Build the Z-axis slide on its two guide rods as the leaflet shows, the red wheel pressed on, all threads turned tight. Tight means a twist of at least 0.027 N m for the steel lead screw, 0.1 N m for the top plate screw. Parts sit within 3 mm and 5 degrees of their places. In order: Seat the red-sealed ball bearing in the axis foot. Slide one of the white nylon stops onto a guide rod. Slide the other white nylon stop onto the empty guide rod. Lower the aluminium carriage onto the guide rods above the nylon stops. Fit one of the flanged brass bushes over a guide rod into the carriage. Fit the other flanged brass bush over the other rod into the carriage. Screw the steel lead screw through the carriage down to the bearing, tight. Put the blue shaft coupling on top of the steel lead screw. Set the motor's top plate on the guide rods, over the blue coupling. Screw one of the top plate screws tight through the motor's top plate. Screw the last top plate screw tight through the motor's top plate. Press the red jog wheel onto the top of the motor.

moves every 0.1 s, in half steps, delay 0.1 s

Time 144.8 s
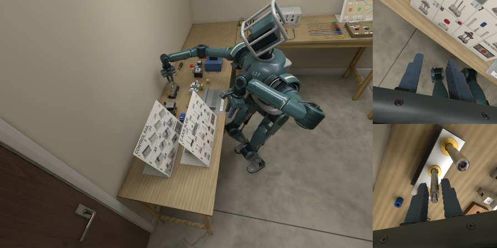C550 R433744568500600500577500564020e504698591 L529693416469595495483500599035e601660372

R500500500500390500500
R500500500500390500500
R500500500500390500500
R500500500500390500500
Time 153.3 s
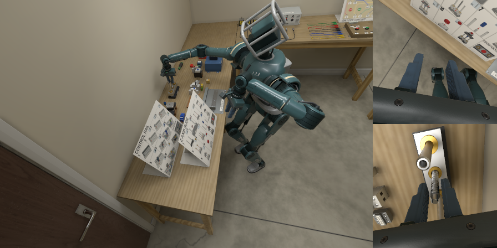C550 R433746568500600500400500497020e504698592 L529693416469595495483500599035e601659372

R500498500500390500500
R500498500500390500500
R500500500500390500500e501492502
R500502500499388498500
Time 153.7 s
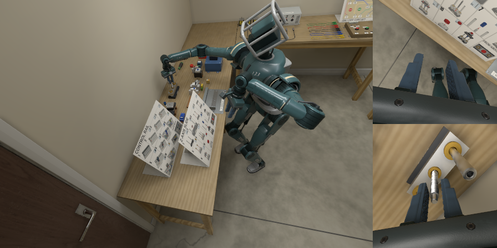C550 R433746568499600500434500425020e504697592 L529693416469595495483500599035e601659372

R500500500499390498500
R500500500500392500500
R500500500500426500500
R500500500500470500500
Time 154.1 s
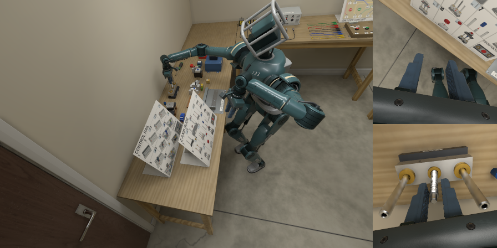C550 R433746568500600500506500400020e504696592 L529693416469595495483500599035e601659372

hold
R500500500500500500489
hold
hold
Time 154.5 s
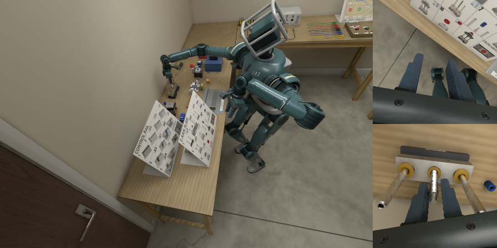C550 R433746568500600500513500401011e504696592 L529693416469595495483500599035e601659372

hold
R500500500500504500500
R500500500500538500497
R500500500500580500500
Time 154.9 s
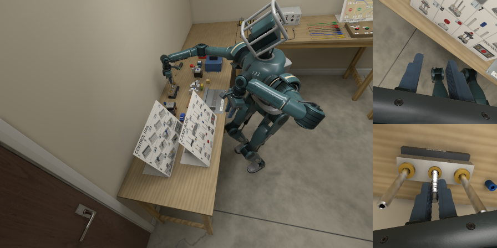C550 R433746568500600500501500400011e504696592 L529693416469595495483500599035e601659372

R500500500500604500500
R499500498500610500500
R499500498500610500500
R499500498500610500500
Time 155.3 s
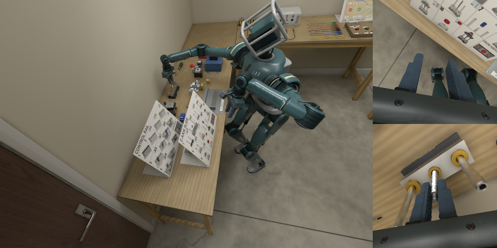C550 R433746568500600500430500429011e504697592 L529693416469595495483500599035e601659372

R500500500500612500500
R500500500502610501500
R499500498502610499500
R499500498500610500500
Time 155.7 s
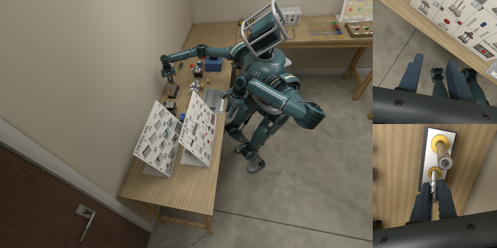C550 R432746568500600500400500503011e504698592 L529693416469595495483500599035e601659372

R499500498500610500500
R499500498501610502500
R499500498501610502500e501494504
R499500498500610500500
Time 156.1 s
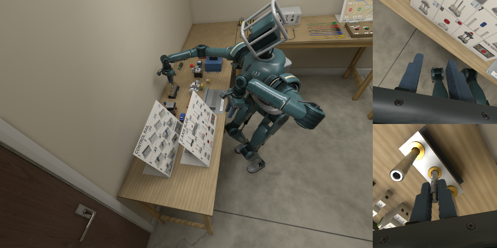C550 R433746568500600500434500575011e504698592 L529693416469595495483500599035e601659372

R499500498500610500500
R499500498500612500500
R500500500501610502500
R499500498501610502500
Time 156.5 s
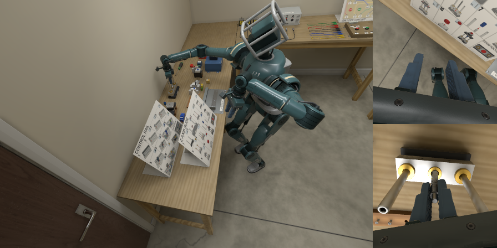C550 R433747568500600500511500599011e504698592 L529693416469595495483500599035e601660372

R500500500500610500500
R500500500500610500500
R500500500500612500500
R500500500500612500500
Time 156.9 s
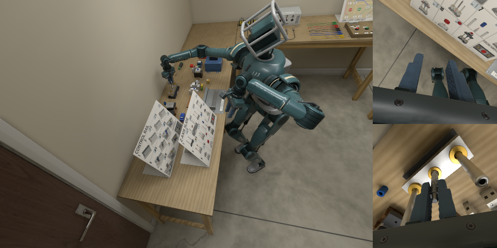C550 R433747568500600499580500560011e504699592 L529693416469595495483500599035e601660372

R500500500502610499500
R500500500502610499500
R500502500500610500500
R500502500500610500500
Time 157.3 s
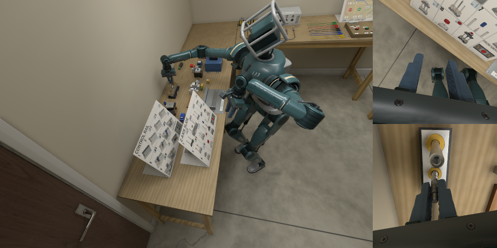C550 R432747568500600499598500482011e504700591 L529693416469595495483500599035e601660372

R500502500502610499500
R500502500502608499500
R500500500500574500500
R500500500500530500500
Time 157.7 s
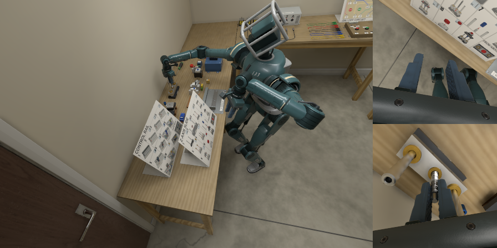C550 R432747568500600500562500422011e504700591 L529693416469595495483500599035e601660372

hold
hold
R500500500500500500509
hold
hold
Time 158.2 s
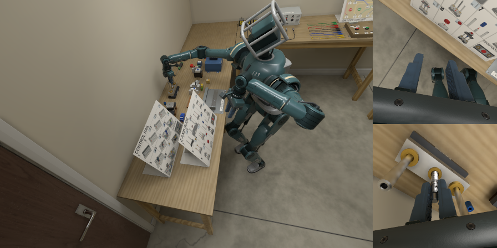C550 R432747568500600500560500420019e504700591 L529693416469595495483500599035e601660372

hold
R500500500500482500500
R500500500500440500500
R500500500500406500500
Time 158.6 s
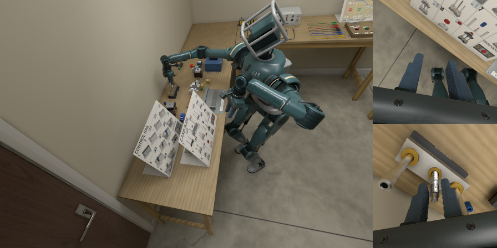C550 R432747568500600500569500427020e504700591 L529693416469595495483500599035e601660372

R500500500500392500500
R500500500500390500500
R500500500500390500500
R500500500500390500500
